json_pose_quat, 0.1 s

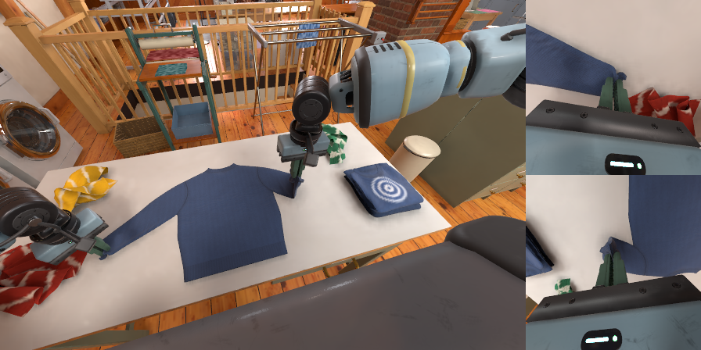R 483 -196 927, 0 0 -100, 4 100 0, 4. L 452 350 815, 1 0 -100, -62 78 -1, 5. Base. Head -15 50. Camera 185 -20 1313, 62 -17 -77, -26 -97 0
{"right": {"position": [0.483, -0.196, 0.927], "rotation": [0.002, -0.020, -1.000, -0.002], "gripper": 0.004}, "left": {"position": [0.452, 0.350, 0.815], "rotation": [0.005, -0.330, 0.944, -0.002], "gripper": 0.005}, "base": [0.000, 0.000, 0.000], "head": [-0.261, 0.873]}

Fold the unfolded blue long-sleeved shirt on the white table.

{"right": {"position": [0.489, -0.167, 0.935], "rotation": [0.003, 0.050, -0.999, -0.002], "gripper": 0.000}, "left": {"position": [0.451, 0.351, 0.811], "rotation": [0.003, -0.330, 0.944, -0.002], "gripper": 0.006}}
